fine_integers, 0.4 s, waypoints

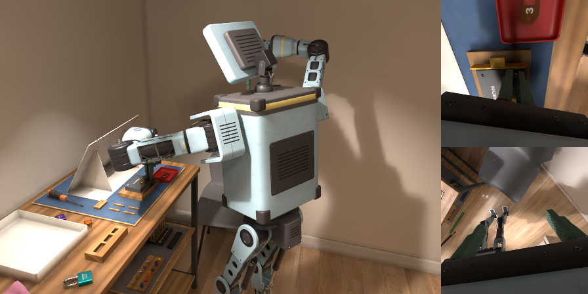R 436 -362 1259, 0 0 -100, 0 -100 0, 110. L 437 295 917, 2 1 -100, -95 -32 -2, 8. Base. Camera -921 972 1728, 71 -58 -40, -62 -79 3
43581,-36195,125939,-31409,-10,-6,11000,43668,29528,91677,-25447,18173,-141,798,0,0,0

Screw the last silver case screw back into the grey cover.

43563,-36204,125942,-31406,-9,-10,11000,43683,29545,91769,-15719,27017,-142,0,-6,-2,1
